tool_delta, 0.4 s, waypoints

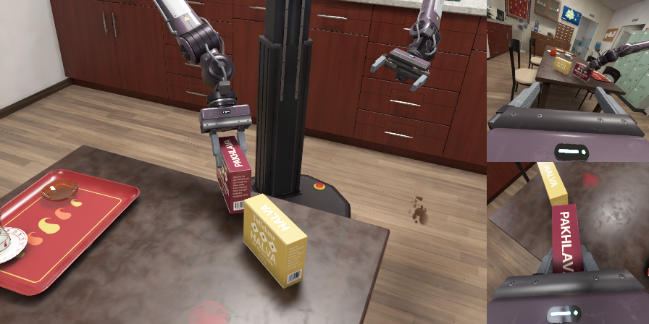R -22 540 875, 16 77 -62, -97 0 -25, 45. L 414 457 1182, -60 7 -79, -79 -21 58, 110. Camera 1401, 1 53 85, 100 -1 0

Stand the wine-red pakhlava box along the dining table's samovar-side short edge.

R496500499523501474494 L500500500500500500500
